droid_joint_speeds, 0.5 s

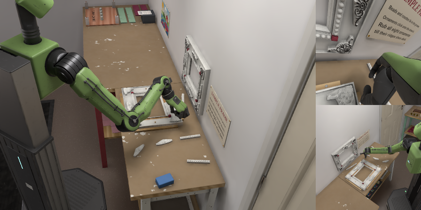R joints 12 38 93 -100 86, 464 -515 82, 7 1 -100, -2 -100 -1, 11, tips 17 28 106, 18 65 108, 6 43 74, -10 40 66. Torso joints 726. Base. Camera -659 -995 1171, 67 37 -64, 50 -86 3

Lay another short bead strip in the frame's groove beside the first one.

[-0.01, 0.09, -0.13, -0.23, 0.54, 0.89, 0.000, 0.000, 0.000, 0.000, 0.000, 0.000, 0.000, 0.000, 0.000, 0.000, 0.000, 0.000, 0.000, 0.000, 0.000, 0.000]
